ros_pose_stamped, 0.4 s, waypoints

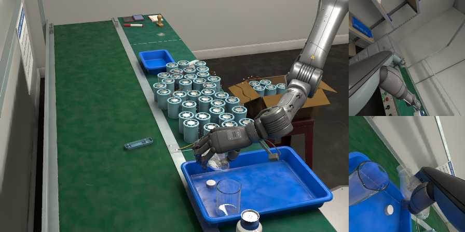R 715 -475 101, -4 -48 -88, 67 -66 33, 23, tips 18 33 147, 25 70 148, 5 77 148, -15 86 144, -33 106 130. L 685 377 276, 37 -92 9, -93 -37 2, 114, tips 18 13 147, 25 -124 148, 5 -124 149, -15 -125 145, -33 -123 122. Camera 1721 24 894, -75 -46 -48, -52 86 -2
right_pose: {position: {x: 0.7148, y: -0.4747, z: 0.1013}, orientation: {x: 0.906, y: 0.343, z: -0.107, w: 0.224}}
right_gripper: {position: 0.0229}
right_thumb: {thumb_x: 0.0177, thumb_y: 0.0330, thumb_z: 0.1466}
right_index: {index_x: 0.0246, index_y: 0.0705, index_z: 0.1477}
right_middle: {middle_x: 0.0048, middle_y: 0.0768, middle_z: 0.1483}
right_ring: {ring_x: -0.0145, ring_y: 0.0862, ring_z: 0.1436}
right_little: {little_x: -0.0331, little_y: 0.1064, little_z: 0.1299}
left_pose: {position: {x: 0.6850, y: 0.3770, z: 0.2761}, orientation: {x: 0.563, y: -0.371, z: 0.608, w: 0.419}}
left_gripper: {position: 0.1142}
left_thumb: {thumb_x: 0.0179, thumb_y: 0.0126, thumb_z: 0.1470}
left_index: {index_x: 0.0251, index_y: -0.1241, index_z: 0.1484}
left_middle: {middle_x: 0.0047, middle_y: -0.1245, middle_z: 0.1491}
left_ring: {ring_x: -0.0149, ring_y: -0.1253, ring_z: 0.1447}
left_little: {little_x: -0.0334, little_y: -0.1230, little_z: 0.1224}

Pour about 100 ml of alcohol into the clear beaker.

right_pose: {position: {x: 0.7107, y: -0.4796, z: 0.0913}, orientation: {x: 0.885, y: 0.347, z: -0.171, w: 0.258}}
right_gripper: {position: 0.0077}
right_thumb: {thumb_x: 0.0182, thumb_y: 0.0491, thumb_z: 0.1429}
right_index: {index_x: 0.0244, index_y: 0.0640, index_z: 0.1460}
right_middle: {middle_x: 0.0050, middle_y: 0.0725, middle_z: 0.1464}
right_ring: {ring_x: -0.0141, ring_y: 0.0813, ring_z: 0.1423}
right_little: {little_x: -0.0323, little_y: 0.1070, little_z: 0.1299}
left_pose: {position: {x: 0.6852, y: 0.3763, z: 0.2762}, orientation: {x: 0.563, y: -0.372, z: 0.608, w: 0.418}}
